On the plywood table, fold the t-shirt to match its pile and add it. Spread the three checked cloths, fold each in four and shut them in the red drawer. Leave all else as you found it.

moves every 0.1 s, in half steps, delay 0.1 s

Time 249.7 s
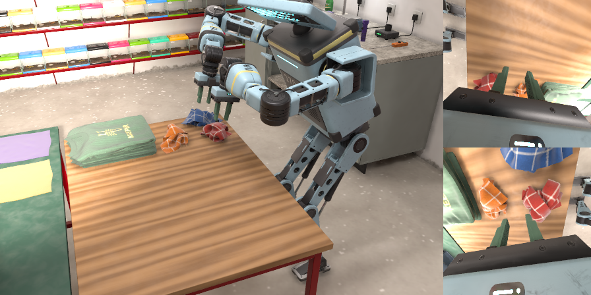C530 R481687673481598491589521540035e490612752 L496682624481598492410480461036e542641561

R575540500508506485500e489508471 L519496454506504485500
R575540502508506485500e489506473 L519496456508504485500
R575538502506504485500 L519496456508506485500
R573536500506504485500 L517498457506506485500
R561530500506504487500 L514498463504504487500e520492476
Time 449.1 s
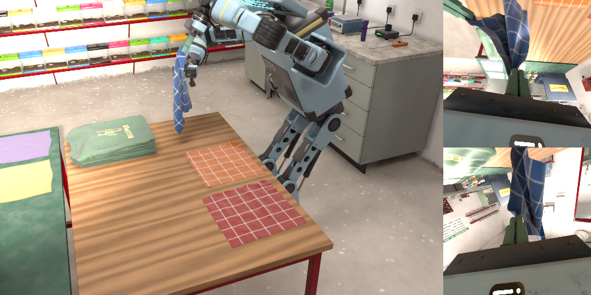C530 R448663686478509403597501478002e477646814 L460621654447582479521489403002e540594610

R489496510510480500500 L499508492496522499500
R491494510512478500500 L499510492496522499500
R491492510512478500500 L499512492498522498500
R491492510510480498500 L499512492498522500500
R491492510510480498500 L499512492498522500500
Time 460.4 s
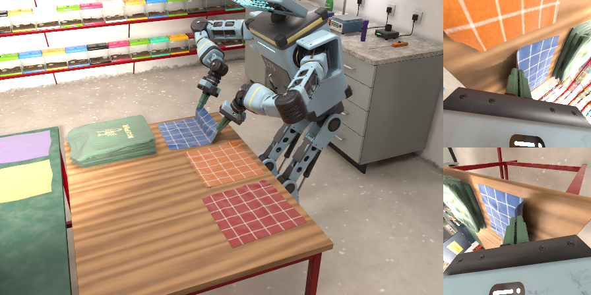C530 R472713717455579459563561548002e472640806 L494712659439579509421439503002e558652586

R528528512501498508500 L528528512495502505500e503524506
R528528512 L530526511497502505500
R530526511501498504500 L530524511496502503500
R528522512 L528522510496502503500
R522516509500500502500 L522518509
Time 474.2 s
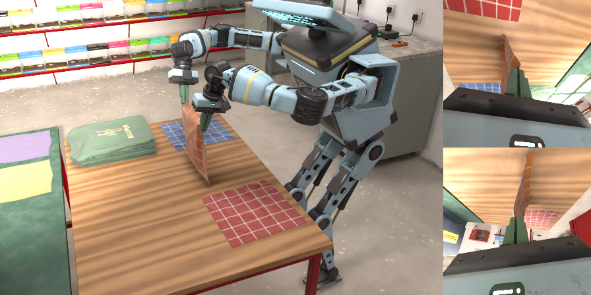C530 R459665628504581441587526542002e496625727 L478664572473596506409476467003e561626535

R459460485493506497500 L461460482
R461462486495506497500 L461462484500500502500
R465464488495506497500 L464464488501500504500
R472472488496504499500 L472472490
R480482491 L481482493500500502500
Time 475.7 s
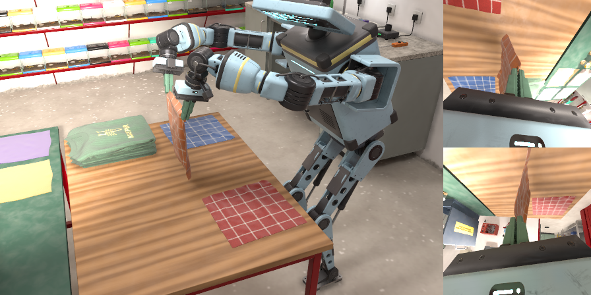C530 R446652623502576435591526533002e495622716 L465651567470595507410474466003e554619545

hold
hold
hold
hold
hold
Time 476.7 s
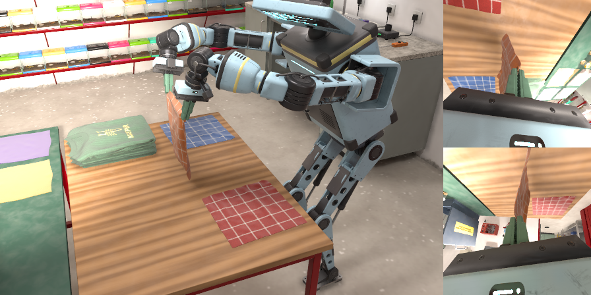C530 R446652623502576435591526533002e495622716 L465651567470595507410474466003e554619545

hold
hold
hold
hold
hold
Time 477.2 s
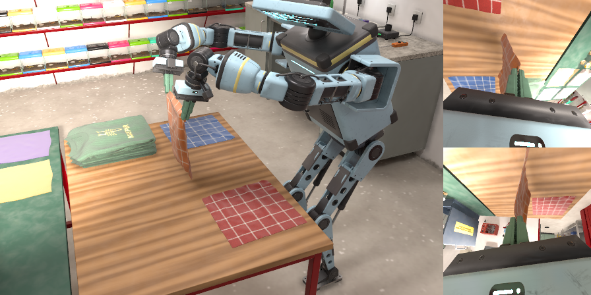C530 R446652623502576435591526533002e495622716 L465651567470595507410474466003e554619545

hold
hold
hold
hold
hold
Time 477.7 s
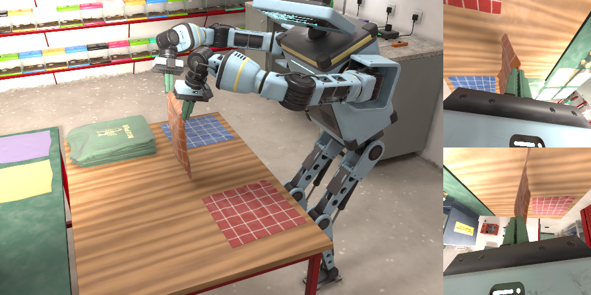C530 R446652623502576435591526533002e495622716 L465651567470595507410474466003e554619545

hold
hold
hold
hold
hold
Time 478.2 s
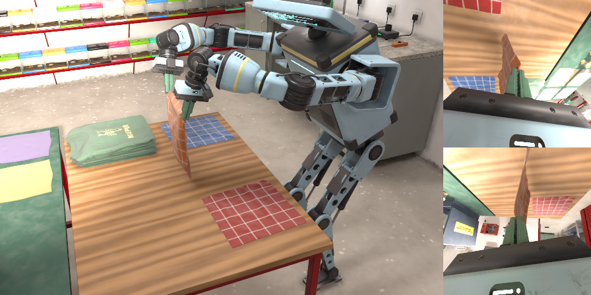C530 R446652623502576435591526533002e495622716 L465651567470595507410474466003e554619545

hold
hold
hold
hold
hold
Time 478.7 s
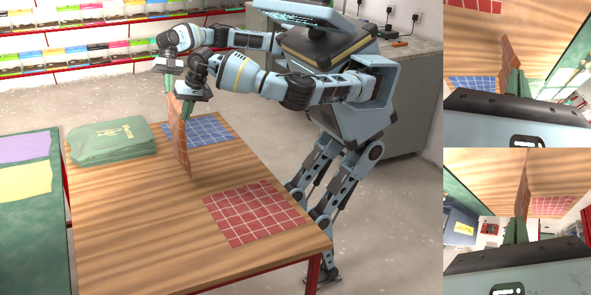C530 R446652623502576435591526533002e495622716 L465651567470595507410474466003e554619545

hold
hold
hold
hold
hold
hold
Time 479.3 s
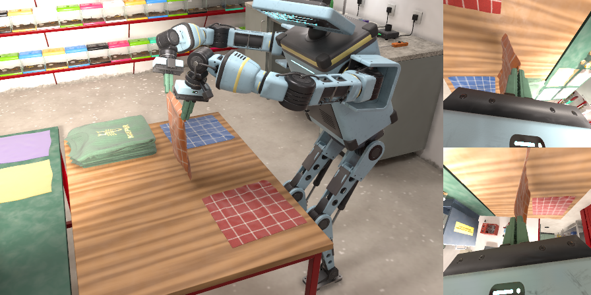C530 R446652623502576435591526533002e495622716 L465651567470595507410474466003e554619545

hold
hold
R496502499 L498502498
R491504497 L493504497
R489508496 L489508496
R487510496 L487510494
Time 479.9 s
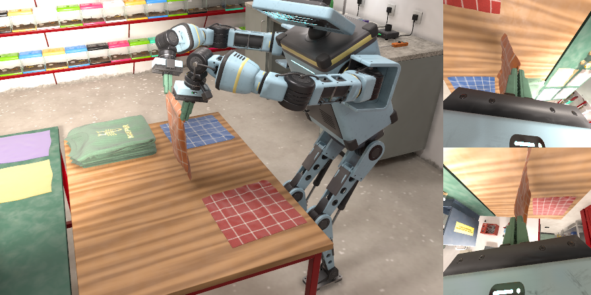C530 R445653622502576435590526533002e495623715 L464652567470595507410474466003e553620546

R487510496 L487510494
R485510494 L487510494
R485510494 L485510494
R485510494 L485510494
R485510494 L485510494
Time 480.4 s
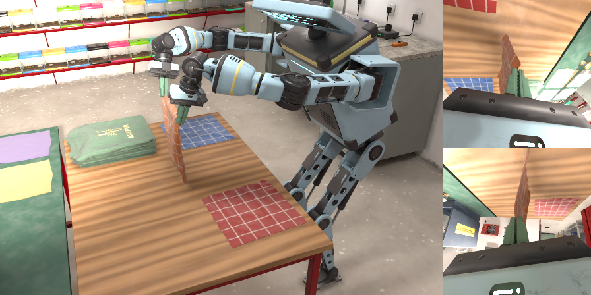C530 R441656621502576435590526534002e494625710 L460654565470595507409474466003e550621550

R487512496e497494482 L487510494
R489510496e500496488 L489508498
R491504497 L493506497
hold
hold
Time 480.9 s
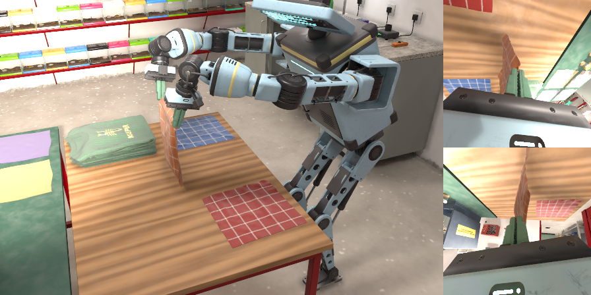C530 R438658620502576435590526534002e494625707 L457656564470595507409474466003e549622553

L500500500
hold
hold
hold
hold
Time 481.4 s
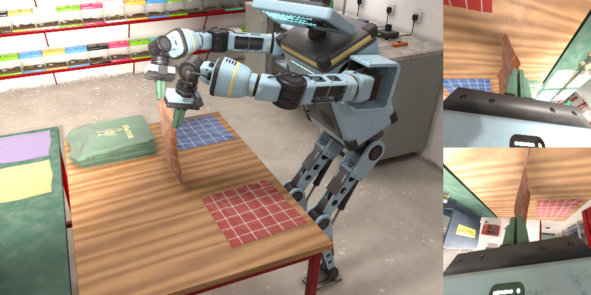C530 R438658620502576435590526533002e494625707 L457656564470595507410474466003e549622553

hold
hold
hold
hold
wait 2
R505504503502500500500 L504506501e505496491
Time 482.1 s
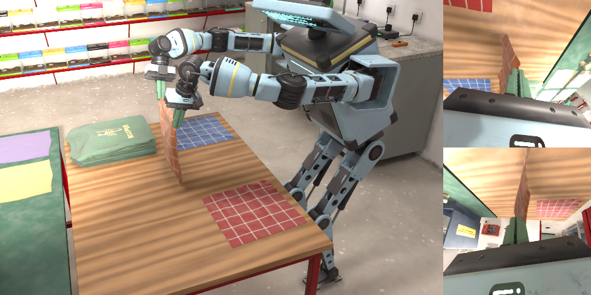C530 R438658620502576435590526533002e494625707 L457656564470595507410474466003e549622553

R511512504 L511512504
R517518507500500502500 L519518507
R524522510500498502500 L526522510
R533520513501498504500 L533520513498500502500
R537518514501498504500 L537516514
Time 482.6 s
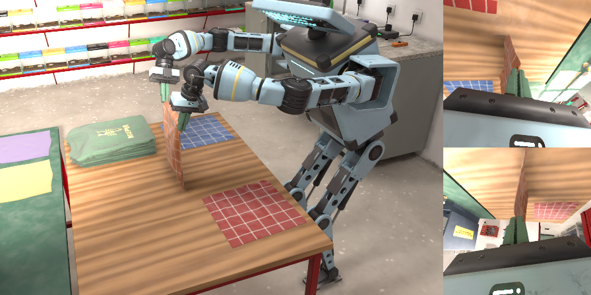C530 R443662622502576436590527535002e494626713 L462661566470595507410473466003e552623547

R539516516501498504500 L539516514498500502500
R539516516501498504500 L539516514
R537516514501498506500 L539516514498502502500
R537516514503496506500e508494535 L537516514499502504500
R537516514503496508500 L537518514497500505500
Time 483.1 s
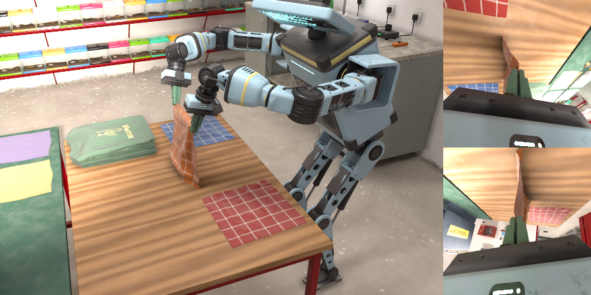C530 R454667626499577437587531537002e496627726 L474665570466594505410469468003e561627535

R535518514501496508500 L537520514496500503500
R535522512501494508500 L535522514496502503500e519502481
R533524513503494508500 L533524513497502505500
R530526511504496510500 L530524511497502505500
R530530511502494510500 L530528511497500505500
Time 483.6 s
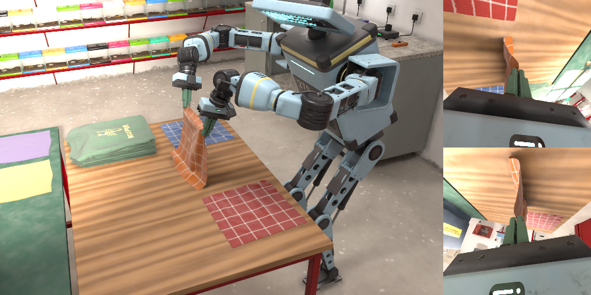C530 R464673630495579438583538542002e498628734 L483672574462593502412465470003e566629529

R528530512502494510500 L530528511497500505500
R528528512502496510500 L530530511497502505500
R528528512504496510500 L530530511497502505500
R530530511504494510500e507496517 L530530511497500505500
R528530512502494510500e507498515 L528530512497500505500
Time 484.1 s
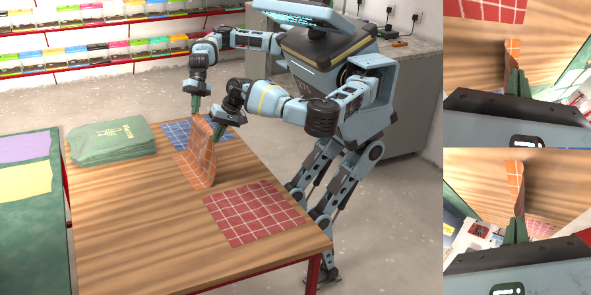C530 R471680632492579440578543546002e500629738 L490679576458591499413460471003e570632525

R528530512502496510500 L528530512497502505500
R528532512504496510500 L528532512497502505500
R528528510502496510500 L528530510497500505500
R528532510501496508500 L528530510497500505500
R528532512503496508500 L528530512497500505500
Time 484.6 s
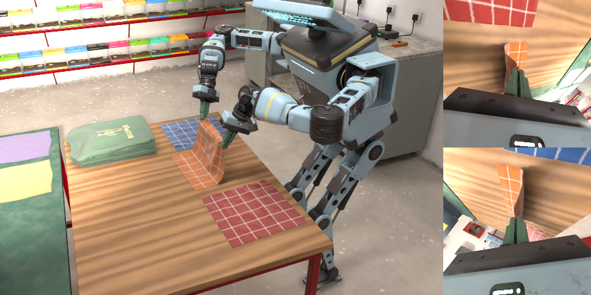C530 R480689636487579441571550550002e501631743 L499688580454589496415454473003e574637523

R528530512504494510500 L528530512497502505500
R526530512502494510500 L528530512497502505500
R526532510502496510500 L530532511497500505500
R528530510502496512500 L528530512495500505500e504512497
R528530510504494512500 L528530510495502507500
